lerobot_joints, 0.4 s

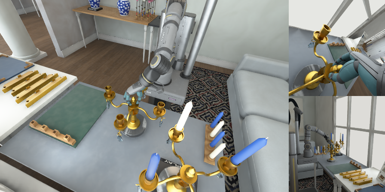R joints 17 -5 23 126 -41 51 92, 415 -50 192, -1 2 -100, 47 -88 -2, 20, tips 14 24 104, 20 56 105, 5 57 105. Torso joints 494. Base. Camera 812 114 656, -69 -20 -70, -34 94 7
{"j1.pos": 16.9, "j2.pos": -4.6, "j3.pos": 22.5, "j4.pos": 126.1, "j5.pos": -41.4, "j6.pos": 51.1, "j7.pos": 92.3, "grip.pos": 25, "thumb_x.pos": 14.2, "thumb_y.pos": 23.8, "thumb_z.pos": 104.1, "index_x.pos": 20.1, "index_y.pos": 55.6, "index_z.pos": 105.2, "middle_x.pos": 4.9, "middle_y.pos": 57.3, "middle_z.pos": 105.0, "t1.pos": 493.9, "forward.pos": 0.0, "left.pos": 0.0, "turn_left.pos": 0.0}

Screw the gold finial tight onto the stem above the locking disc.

{"j1.pos": 13.3, "j2.pos": 18.4, "j3.pos": 22.8, "j4.pos": 100.2, "j5.pos": -33.5, "j6.pos": 90.5, "j7.pos": 139.3, "grip.pos": 6, "thumb_x.pos": 12.3, "thumb_y.pos": 33.7, "thumb_z.pos": 101.1, "index_x.pos": 19.0, "index_y.pos": 49.6, "index_z.pos": 103.9, "middle_x.pos": 5.1, "middle_y.pos": 49.6, "middle_z.pos": 102.3, "t1.pos": 493.9, "forward.pos": 0.0, "left.pos": 0.0, "turn_left.pos": 0.0}
